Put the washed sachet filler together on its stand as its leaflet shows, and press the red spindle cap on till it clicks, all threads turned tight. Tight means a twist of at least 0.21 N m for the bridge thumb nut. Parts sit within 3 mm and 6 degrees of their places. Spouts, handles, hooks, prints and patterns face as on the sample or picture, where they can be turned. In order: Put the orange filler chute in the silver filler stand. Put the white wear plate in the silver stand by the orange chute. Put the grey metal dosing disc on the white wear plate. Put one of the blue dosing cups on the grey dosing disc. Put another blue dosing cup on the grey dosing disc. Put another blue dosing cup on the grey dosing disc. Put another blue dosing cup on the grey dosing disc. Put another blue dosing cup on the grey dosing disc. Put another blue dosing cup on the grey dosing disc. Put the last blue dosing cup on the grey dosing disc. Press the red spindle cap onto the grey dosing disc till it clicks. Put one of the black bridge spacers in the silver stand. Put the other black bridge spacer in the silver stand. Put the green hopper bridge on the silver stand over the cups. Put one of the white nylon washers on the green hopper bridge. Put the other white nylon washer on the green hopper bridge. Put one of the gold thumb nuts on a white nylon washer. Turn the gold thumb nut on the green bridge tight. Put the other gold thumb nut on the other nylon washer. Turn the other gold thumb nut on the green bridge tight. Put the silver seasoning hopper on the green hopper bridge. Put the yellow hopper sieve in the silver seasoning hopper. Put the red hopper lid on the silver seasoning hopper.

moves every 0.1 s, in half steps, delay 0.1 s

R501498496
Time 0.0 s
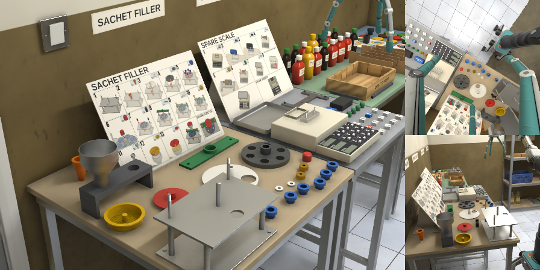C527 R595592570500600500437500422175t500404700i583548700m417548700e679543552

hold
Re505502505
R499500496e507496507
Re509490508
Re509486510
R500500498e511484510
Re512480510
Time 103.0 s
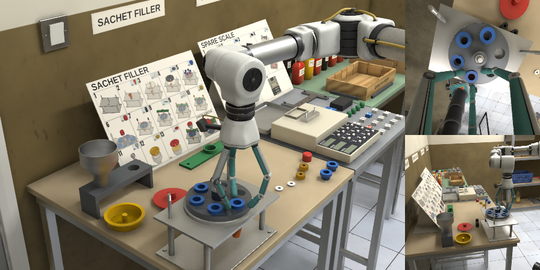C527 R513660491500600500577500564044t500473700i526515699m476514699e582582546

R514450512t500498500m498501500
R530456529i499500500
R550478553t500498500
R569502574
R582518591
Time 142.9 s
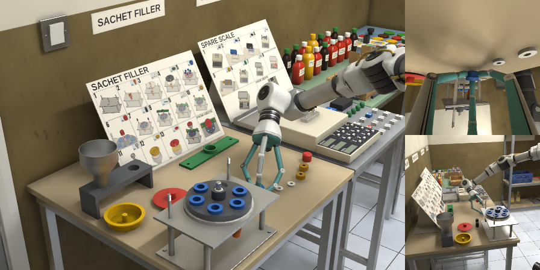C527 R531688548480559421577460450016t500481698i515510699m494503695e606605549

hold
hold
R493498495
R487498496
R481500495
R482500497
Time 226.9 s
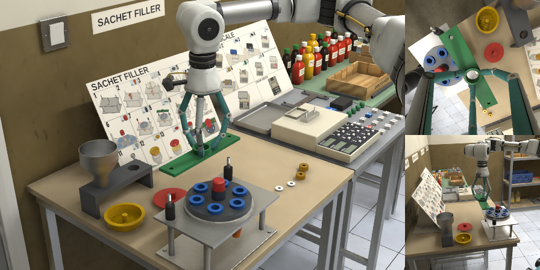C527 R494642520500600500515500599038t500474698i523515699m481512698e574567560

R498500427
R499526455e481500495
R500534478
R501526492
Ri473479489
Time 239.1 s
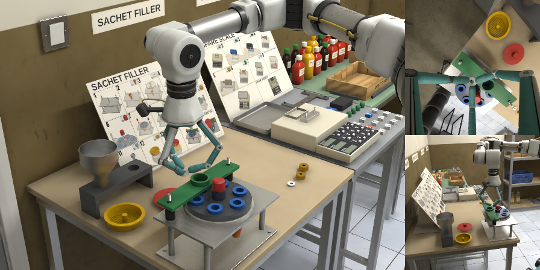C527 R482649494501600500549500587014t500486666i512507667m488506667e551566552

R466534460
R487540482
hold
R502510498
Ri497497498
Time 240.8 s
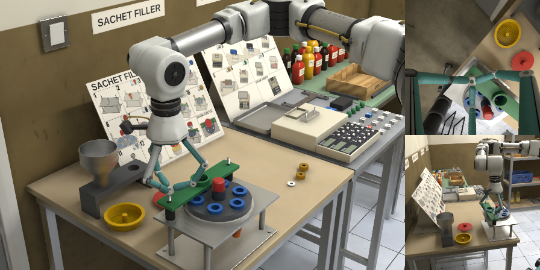C527 R476655488500600499549501587014t500486666i512506667m488506667e541569547

R502514498
R502516498498500502500e509504506
R503518496t500505497i498497499m504496497
R503518496
R503520496
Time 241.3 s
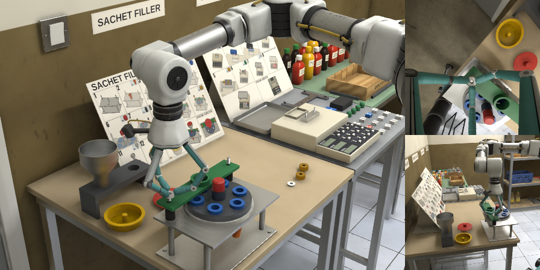C527 R476658487499600497548503587014t500486666i512506667m488506667e542570547

R502518498
R502512498
R502506498t500503499i495498498m505498497
hold
hold
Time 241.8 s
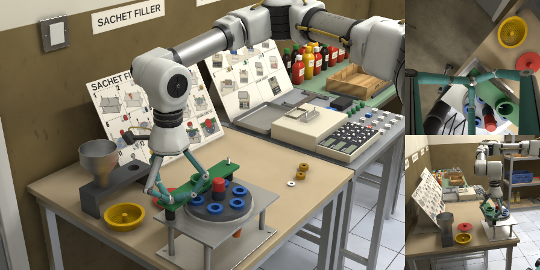C527 R476662487499600497548503587015t500487666i513506667m488505667e541571547

Rt500502499i498499499m502499499
R502498498t500500499i500499500m500499500
Rt500499500i501500500m499500500
R500494498t500498500i502501500m498501500
R500474498t500498500i503502500m497501500
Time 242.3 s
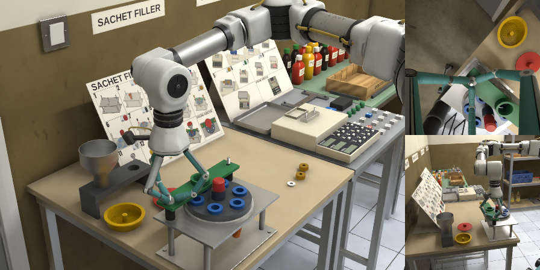C527 R476662487499600497548503587015t500486666i513506667m488505667e541571547

R504454499t500499500i501500500m499500500
R515442509t500494501i504503501m495504501
R533444524t500493501i505504500m494505500
R557462550t500494501i505504500m495505500
R577482572t500497501
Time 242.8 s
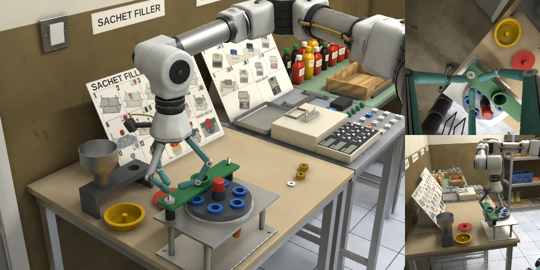C527 R478654489499600497548503587028t500479667i518509667m482509667e545568549

R595498585502500498500m499501501
R601504590i500501500
R601504590
R601506590
R600506592502500498500
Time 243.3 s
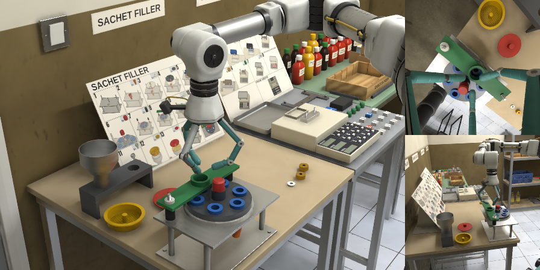C527 R496653507498600498548503587035t500476668i521512667m479512668e569570559

R603510590
R601518590
R599528587
R595542585502500498500e630524487
R590554580e619524481
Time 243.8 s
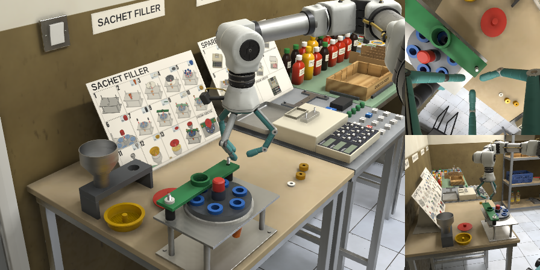C527 R518656526499600498548502587035t500476668i521512667m479512668e599574562

R586566577e607524477
R586568577e600518474
R586572577e594516471
R586572577502500498500e586510472
R587572575e574506472
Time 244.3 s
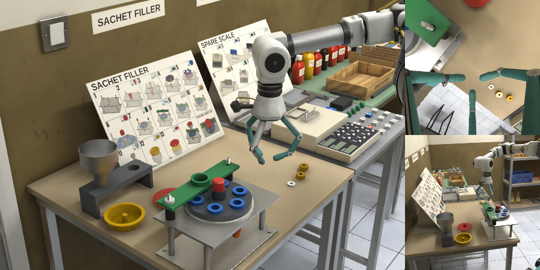C527 R536670544499600499548501588035t500476668i521512667m479512668e622579558

R583572575e565508472
R578576570
R569580560
R548578540
R525570520
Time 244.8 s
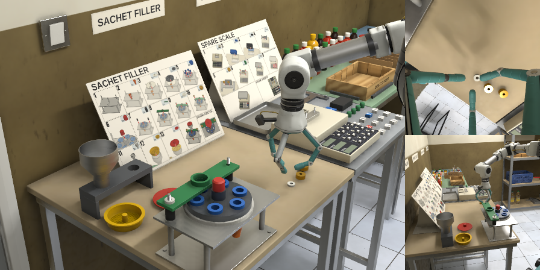C527 R553687560500600499548501588035t500476668i521512667m479512668e635580553

R509546506
hold
hold
R501498496
hold
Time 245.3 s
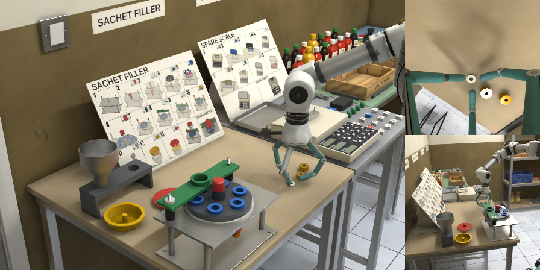C527 R557696563500600500548500588035t500476668i521512667m479512668e634579553

hold
hold
hold
R499498496
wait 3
R499508496t500503500i498499500m503499500
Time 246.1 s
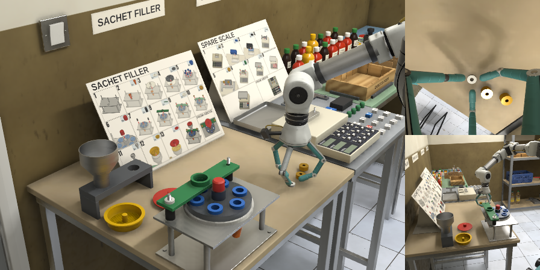C527 R556696562500600500548500588035t500476668i521512667m479512668e633579554

R497518495t500505500i496498500m505497500e487504506
R497518495t500505500i496498500e487504506
Rt500505500i496498500m504497500e493504503
Rt500505500i496497500m505497500
Rt500505500i496497500
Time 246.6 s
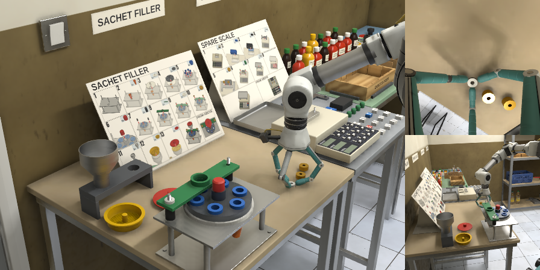C527 R556699562500600500548500588020t500484668i515509667m486508668e632580554

Rt500505500i496497500m505498500
Rt500501499i499499499m502499499
Rt500503498i496498498m505498497
Rt500503497i495497497m505497496
hold
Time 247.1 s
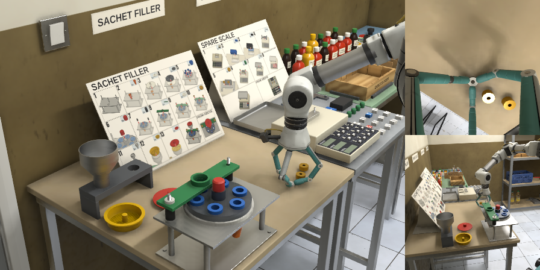C527 R556699562500600500548500588015t500487667i514508667m488507667e632580554

hold
Rt500503499m505497498
R503498496
R503492496
R500484498
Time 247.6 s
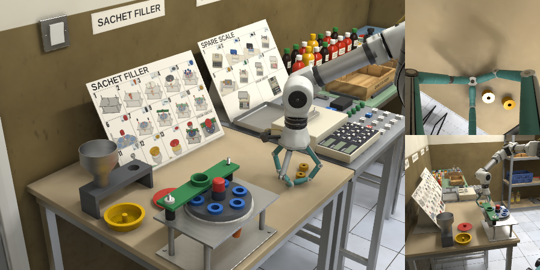C527 R556699562500600500548500588014t500487666i513508667m489506667e632580554

R500476498
R500470498
R501458496
R499440496e520502489
R490422488e522502489
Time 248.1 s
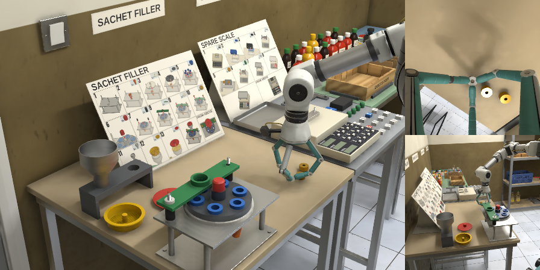C527 R556693562500600500548500588014t500487667i513507667m489506667e634580553

R475408478e509500495
R452410460e485500508
R430418444e454500521
R414426433
R411428428
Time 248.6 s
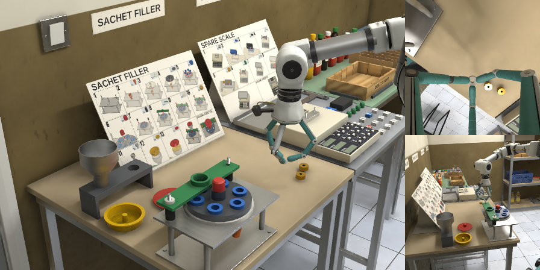C527 R547676555500600500548500588014t500487667i513507667m489506667e634580553

R409428428
R411428426
R411430428
R411430428t500504498i496496498
R413430429
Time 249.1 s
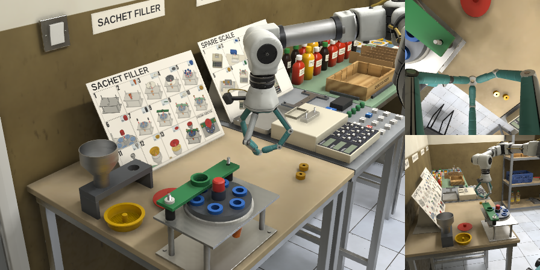C527 R526660539500600500548500588014t500487667i513507667m489506667e611577561

R416434431
R427450439
R443472450
R465504468
R483528483
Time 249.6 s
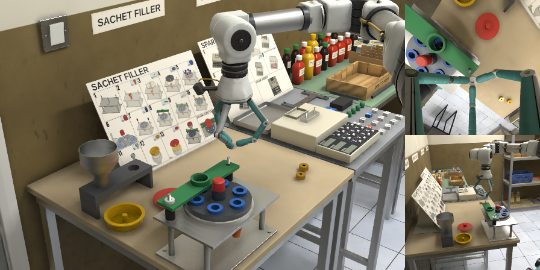C527 R512651528500600500548500588014t500487667i514507667m489506667e594574562

R495528493
hold
R503504496
hold
hold
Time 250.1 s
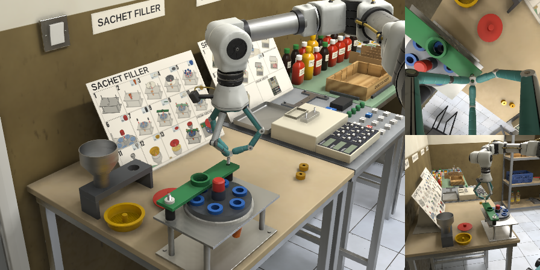C527 R510655527500600500548500588014t500487667i514507667m489506667e591574562

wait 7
Ri496496498m503497498
hold
hold
R503502496500500502500
R505506497
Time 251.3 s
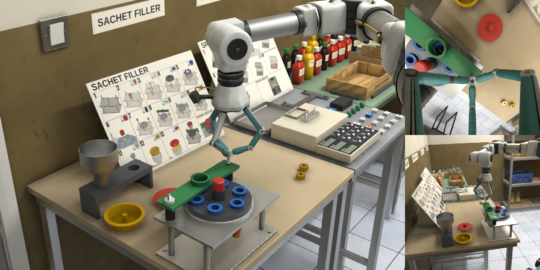C527 R510655527500600500548500588015t500487667i514506667m489506667e591574562

R505514497
R504516499500500502500
R502518498
R500518498
R503520496
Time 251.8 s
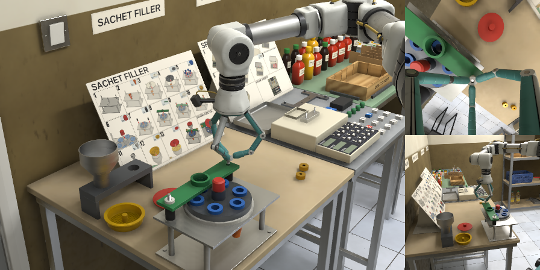C527 R510658527499600499548501588015t500487667i514506667m489505667e592575562

R500518498
R500512498
hold
R503500496
hold
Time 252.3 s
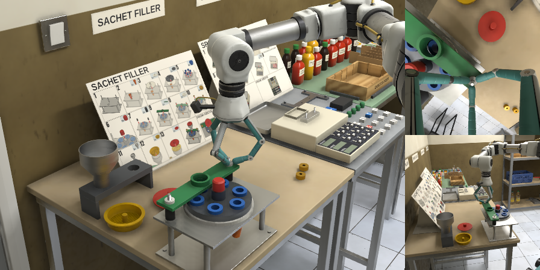C527 R510662527499600499548501588015t500487666i514506667m489505667e591575562

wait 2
R502498498t500502499i497499499m502499499
R502496498t500499500i499500500m501500500
Ri501500500m499501500
R503494496t500498500i502501500m498501500
R503476496t500497500i503501500m497501500
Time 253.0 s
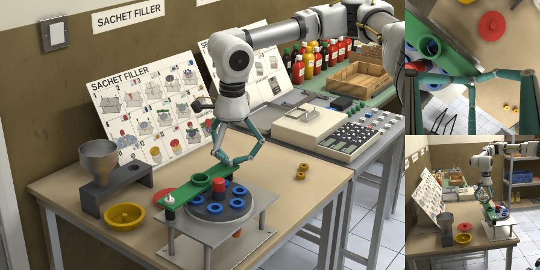C527 R510662527499600499548501588015t500486666i514506667m489505667e591575562

R502456498i502502500m497502500
R508444503t500492501i506505500m493505500
R518450511t500490501i507506500m491506500
R538476527i505504500m493505500
R558506544500498500500
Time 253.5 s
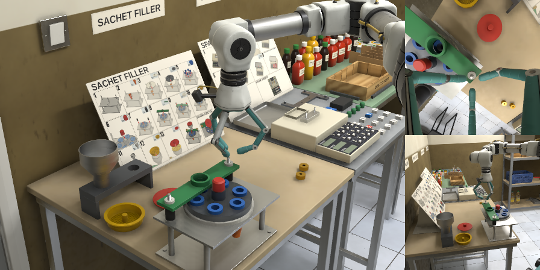C527 R511654528498600499548501587033t500477667i521512667m480511667e594574562

R577532560500496498500
R590546570e610518484
R593554572500496498500
R595558575502496498500e610520472
R593558574502494500500e607516469
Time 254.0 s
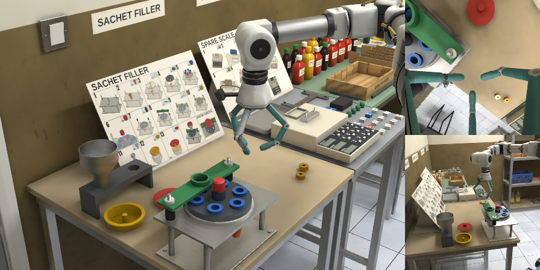C527 R527660540499600499547501588040t500474667i523513668m477513667e613577560

R595560575e599514466
R595560573500496500500e587508466
R595560573502496498500e577506466
R595560575502496498500e568506467
R591560572502496498500e560506469
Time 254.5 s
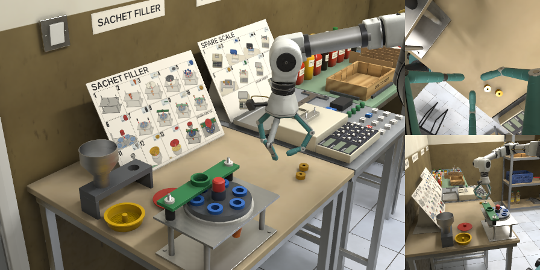C527 R547674557499600499544501590040t500474667i523513668m477513667e633579554

R586564567e545506475
R574568557502496500500e532508481
R548568538
R525564518
R507544505
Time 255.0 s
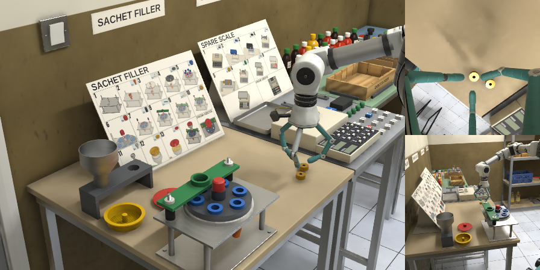C527 R563688570500600500541500591040t500474667i523513668m477513667e643581549

hold
R500506498
hold
hold
hold
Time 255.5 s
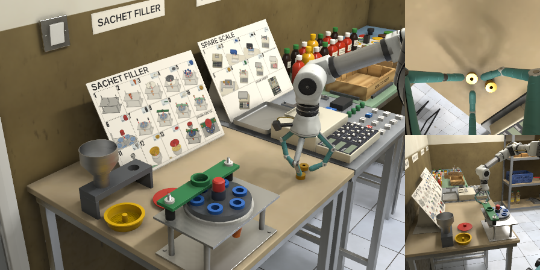C527 R565694571500600501541500591040t500474667i523513668m477513667e641581549

hold
hold
R498496498
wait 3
R499508496
R499518496t500503500i497499500m502499500
R499526496t500505500i496498500m504498500
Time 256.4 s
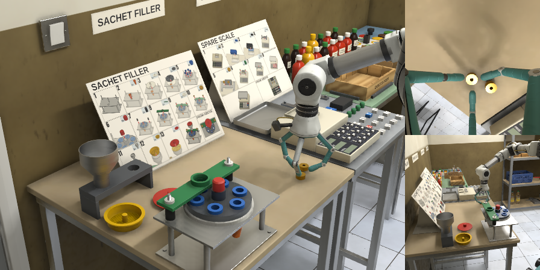C527 R564695571500600501541500591040t500474667i523513668m477513667e641581550

R499526496t500505500i496498500m504498500
R499518496t500505500i496497500m504498500
Rt500505500i496497500m504498500
Rt500505500i496498500m504498500
R500498498t500500501i496498500m500499500
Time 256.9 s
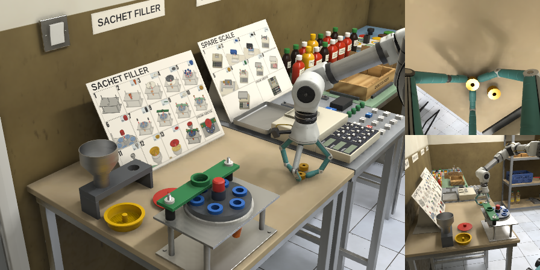C527 R564699571500600501541500591025t500482668i516509667m483510667e638581551

Rt500501499i498499499m502498499
Rt500505497i495497497m506496497
Rt500508495i493495495m509495495
Rt500506497i494496497m507497497
R500484498i494496497e505506497
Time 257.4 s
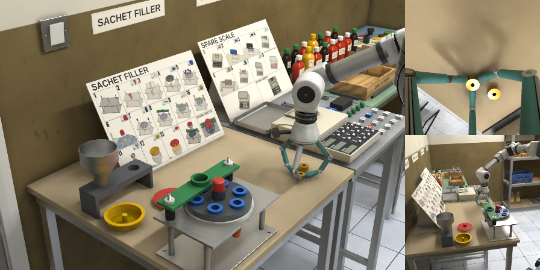C527 R564699571500600501541500591022t500484666i515509667m484509667e638581551

R500458498e513502492
R497428493500498500500m506496497e525502486
R494402489500494500500e527496484
R476398474500482500500i493496496m507495497e513494492
R453408452500464498500t500506497i492495495m508495496e487492508
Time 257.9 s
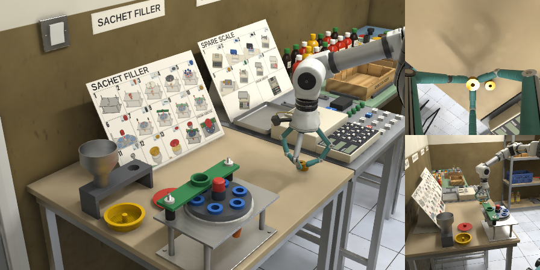C527 R563688570499600501539500592022t500484667i515509667m484510667e642581549

R431426430500448498500t500507497i491495495e462494522
R416436417500438498500e444492531
R411440412498434500500e434496534
R410440410498432500500
R408440410498432500500
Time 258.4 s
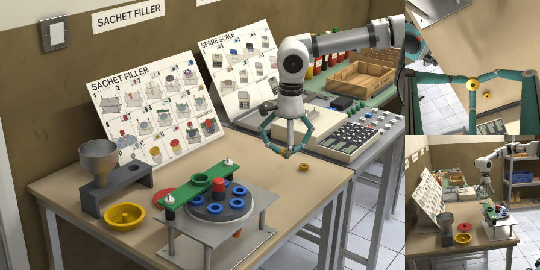C527 R548672556500600501500499600022t500484667i515509667m484509667e636579552

R408440410500432500500
R408442410500432500500
R410442408500432500500
R410444408498432500500
R410446408498430500500
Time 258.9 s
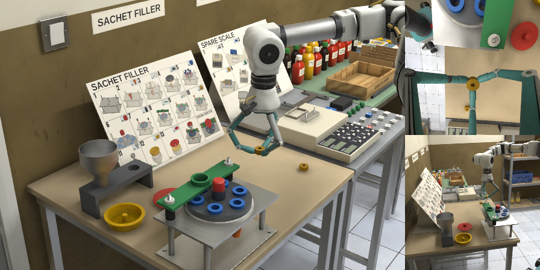C527 R528660537500600501452499588022t500484667i515509667m484509667e615577560

R408454408500430500500
R406466405500428502500
R405476403500428502500
R403482401498426500500
R403482401500426500500
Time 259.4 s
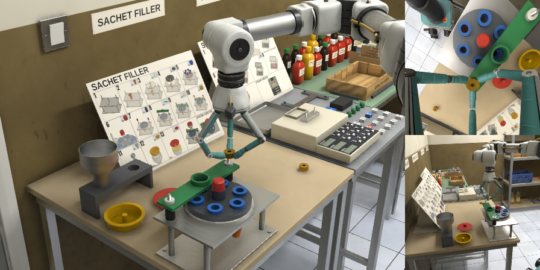C527 R508653518500600500414500551022t500484667i515509667m484509667e587574562

R403482401500426500500
R403482401500426502500
R403482401498426502500
R408488406498430502500
R421498416500438502500
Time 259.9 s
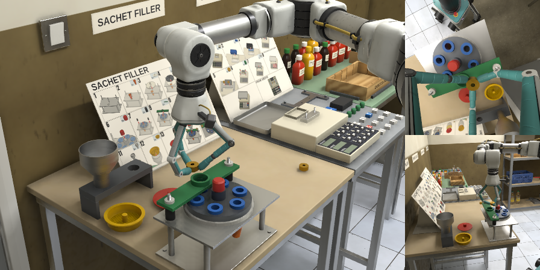C527 R486650497500600500400500499022t500484667i515509667m484509667e556572555

R439516437500452502500
R464534462500470502500
R483538481t500506497i491494494m509495495e480488488
R497528493e494480497
Re500482500
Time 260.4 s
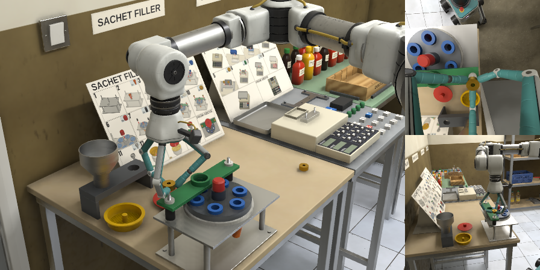C527 R476655487500600499404500471022t500484667i515509667m484510667e541573547

hold
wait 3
R503496496
hold
R505496497
hold
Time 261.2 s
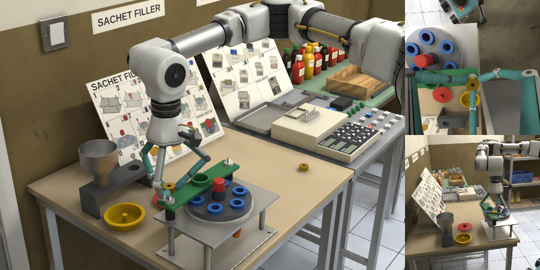C527 R476656487500600499404500472022t500484667i515508667m485510666e541571546

hold
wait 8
R500502498498498502500
R498506500497498506500
R498510500495500505500
R500512500
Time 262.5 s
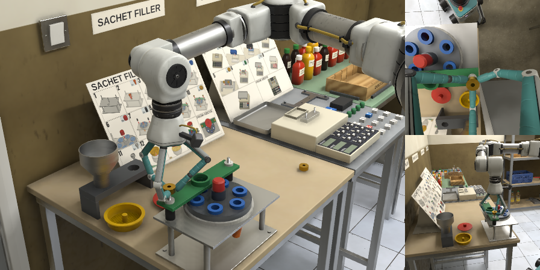C527 R476657487498600498404498471022t500484667i515508667m485510666e541571547

R500516498
R501516496
R501512496
hold
hold
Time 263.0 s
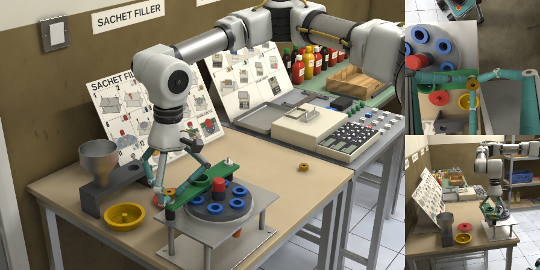C527 R476660487497600497404497471022t500483666i516508667m485509666e542573548

R500500498503548496500
R501500496505596493500
R501500496505634493500e484498489
R499500496503646496500
R499498496502648498500i490496495m507495497
